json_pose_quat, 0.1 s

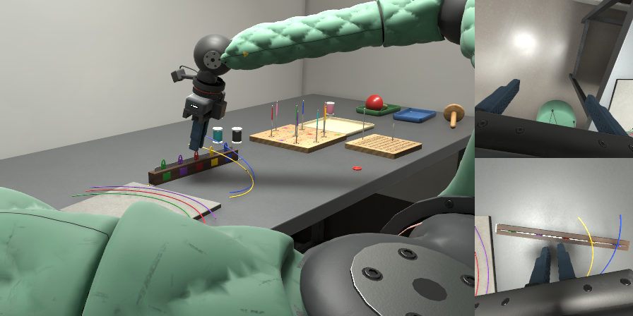R 895 -317 76, 26 3 -96, 41 -91 8, 13. L 877 235 168, 0 0 -100, 0 -100 0, 110. Camera -42 476 398, 69 -67 -28, -70 -72 1
{"right": {"position": [0.895, -0.317, 0.076], "rotation": [0.014, 0.968, 0.213, 0.132], "gripper": 0.013}, "left": {"position": [0.877, 0.235, 0.168], "rotation": [0.001, -1.000, 0.000, 0.001], "gripper": 0.110}}

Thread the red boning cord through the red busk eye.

{"right": {"position": [0.897, -0.264, 0.075], "rotation": [0.010, 0.963, 0.252, 0.093]}, "left": {"position": [0.877, 0.236, 0.168]}}
